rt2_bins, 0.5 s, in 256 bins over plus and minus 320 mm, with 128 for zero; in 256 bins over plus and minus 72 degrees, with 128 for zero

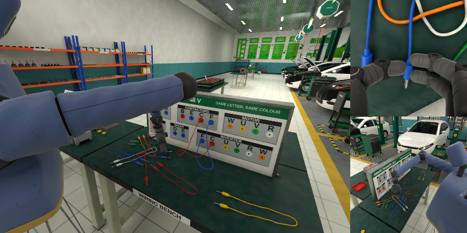R 750 170 4, 16 -8 -98, 45 89 0, 5, tips 0 -15 158, 15 11 158, -15 13 160. Base. Camera 257 -688 642, 53 78 -34, 83 -56 1

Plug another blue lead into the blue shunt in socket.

0 128 128 132 128 128 128 255 128 128 128 128 128 128 128 128 128 128 128 128
